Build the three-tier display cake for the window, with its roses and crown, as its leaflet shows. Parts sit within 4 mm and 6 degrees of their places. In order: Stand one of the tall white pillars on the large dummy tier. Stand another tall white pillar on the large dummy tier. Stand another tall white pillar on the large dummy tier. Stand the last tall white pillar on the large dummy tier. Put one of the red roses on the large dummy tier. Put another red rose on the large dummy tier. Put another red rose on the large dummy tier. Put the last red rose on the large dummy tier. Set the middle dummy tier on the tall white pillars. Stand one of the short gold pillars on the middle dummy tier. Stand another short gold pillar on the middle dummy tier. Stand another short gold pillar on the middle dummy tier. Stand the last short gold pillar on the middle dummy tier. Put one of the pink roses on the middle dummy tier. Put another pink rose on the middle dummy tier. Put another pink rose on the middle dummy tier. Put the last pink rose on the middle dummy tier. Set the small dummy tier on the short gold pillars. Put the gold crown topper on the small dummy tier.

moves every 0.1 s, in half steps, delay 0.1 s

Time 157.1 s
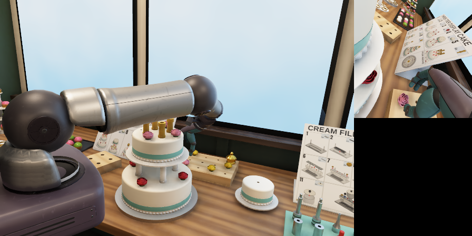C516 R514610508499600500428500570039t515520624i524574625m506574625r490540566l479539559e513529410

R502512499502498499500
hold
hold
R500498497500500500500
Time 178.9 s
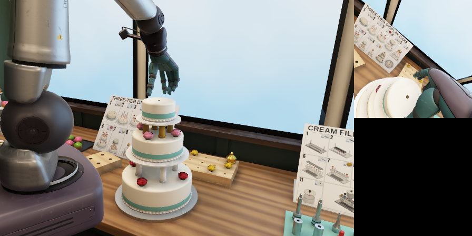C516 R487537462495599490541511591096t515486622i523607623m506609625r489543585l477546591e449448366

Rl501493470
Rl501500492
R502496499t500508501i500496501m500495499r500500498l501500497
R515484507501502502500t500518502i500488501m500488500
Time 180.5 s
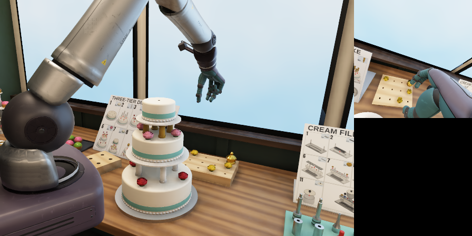C516 R530548492482598508567506574049t516518624i524583626m506581625r490540565l479540558e485464389

R593580561512522503500
R589584559512520503500l500500501
R587590556512520503500
R583594554511518502500
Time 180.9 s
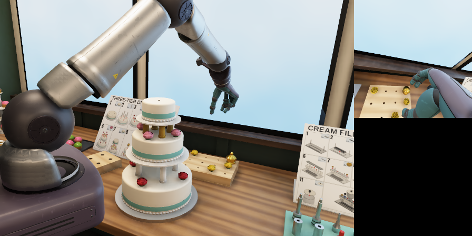C516 R548564505481596518577503564057t515511625i524583626m507584625r490540566l478539560e497482403

R578602550511518502500
R569608544511516502500
R562614539510514500500
R550620533508512501500
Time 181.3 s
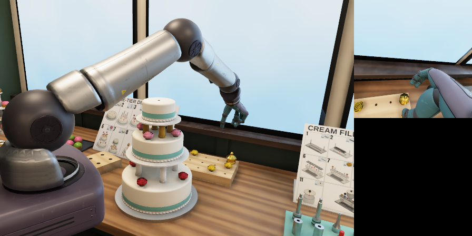C516 R560583513481595525582501557058t515511625i524583626m507584625r490540566l478539560e503502413

R540624525507510500500
R526610516
R515588507
R506552501502502499500
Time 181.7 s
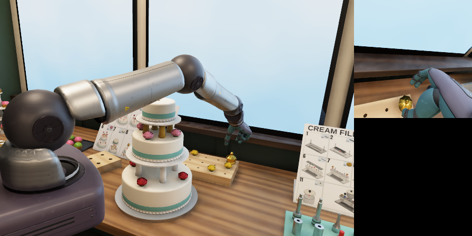C516 R566601517482594528585500553058t515511625i524583626m507584625r490540566l478539560e505517418

R500524497
hold
hold
hold
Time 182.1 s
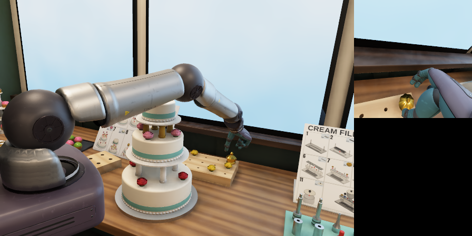C516 R566606517482594529585500553058t515511625i524583626m507584625r490540566l478539560e505522419

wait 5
R496528498
R496558498
R496574498
R499564498t500506500i500494500m500494500
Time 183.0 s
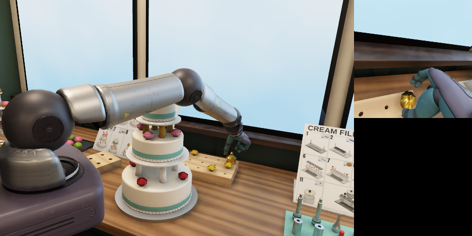C516 R566613517482594529585500553058t515511625i524583626m507584625r490540566l478539560e505528420

R499540498t500512500i500488500m500488500
R499520496t500512500i500488500m500488500
Rt500507500i500496500
Rt500502499i500499499m499500499r500500499l501500499
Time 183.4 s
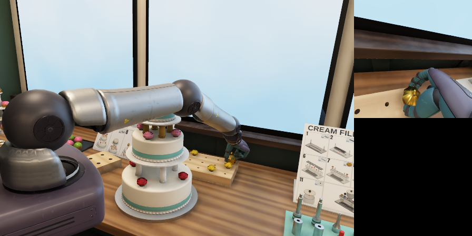C516 R566618518482594529585500553039t515519625i524573626m507573626r490540566l478539560e505533421

Rt501507498i499497499m499499499r500500497l501501498
Rt501510498i499495499m500497499l501500497
Rm500496499r500500497l501500497
Rt500510498i499493499m500494499r500500497
R499480498r500500497l500500497
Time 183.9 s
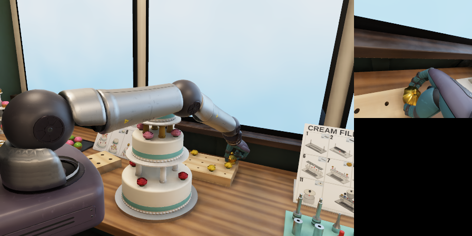C516 R566619517482594529585500553037t515521624i524573625m506573625r490540563l479539557e505533421

R499446498t500510498r500500497
R493410493i500494499r500500497l500500498
R481382484500502500500r500501497l500501498e499386478
R465374471500504500500
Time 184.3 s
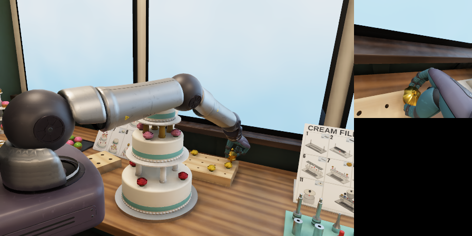C516 R566612518482594529585500553037t515521624i524573625m506572625r490540560l479539554e505527420

R451374462500506500500
R439378453500508500500r499501499l500501499
R431384448501510502500
R426388445501510502500
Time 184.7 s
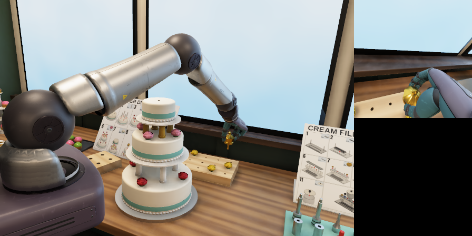C516 R557588511484594530587499549037t515521624i524572625m506573625r490541557l478541552e498495414

R424392441500510503500r500501499l500501499
R421394441498508501500
R418396440498510501500
R417400439500510500500
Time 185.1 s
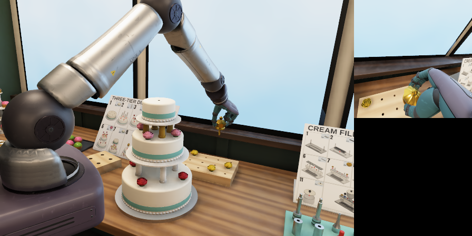C516 R546572503485594531590500545037t515521624i524572625m506573625r490542556l478542551e488478409

R417402439500510500500
R414402438498510501500
R413404437498510501500
R410406436498510501500
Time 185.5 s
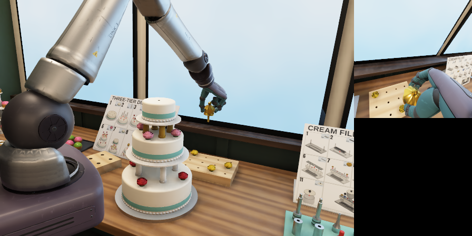C516 R532555493487594532592499539037t515521624i524572625m506573625r490542556l478542551e471462401

R409410435498510501500
R408412433498510501500
R405414433500512500500
R404418431500512500500
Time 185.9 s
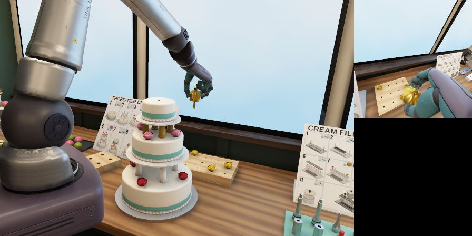C516 R516540482489594532594500533037t515521624i524572625m506573625r490542556l478542551e454452387

R403422429500512500500
R402434428498512501500
R399448427498512501500
R410474436498510501500
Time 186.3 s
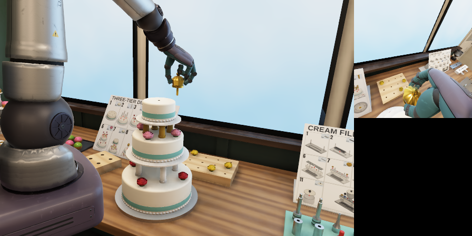C516 R500527471492594534597499525037t515521624i524572625m506573625r490542556l478542551e442447369

R435506453500508500500
R463524472
R482522488
hold
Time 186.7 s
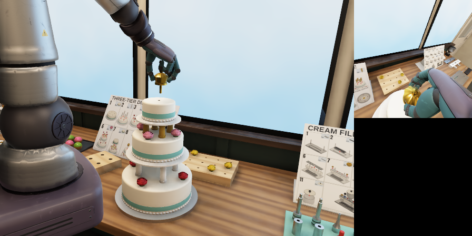C516 R488526462493594534598500520037t515521624i524572625m506573625r490542556l478542551e437447358

hold
hold
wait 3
R502500499
hold
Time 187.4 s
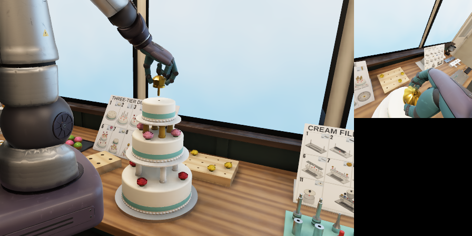C516 R487527462493594534598500520037t515521624i524572625m506573625r490542556l478542551e437447358

hold
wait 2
R502504499497500500500
R502512499496500501500
R501518502493500500500
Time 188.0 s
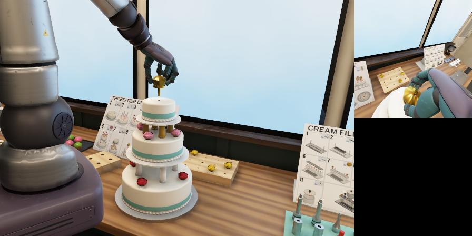C516 R487527462493594534598500520037t515521624i524572625m506573625r490542556l478542551e438447358

R501520502
R500526500
R500532497
R500540497
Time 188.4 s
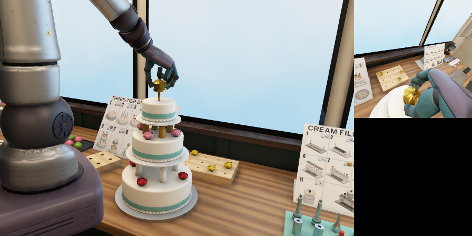C516 R487531462493595531598501520037t515521624i524572625m506573625r490542556l478542551e439447361

R500542497
R500530497
R499516496
hold
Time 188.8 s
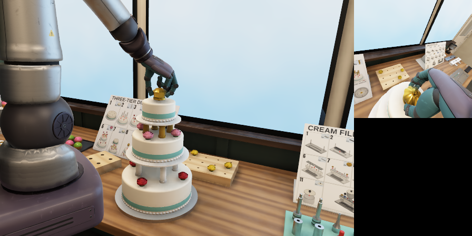C516 R487538462493595530598501520036t515521624i524572625m506573625r490542556l478542551e440447364

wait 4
Rt500505499i499497499m500497499
Rt500499500i500499500m500499500
Rt500498500i500502500m500502500
Rt500497500i500505500m500505500
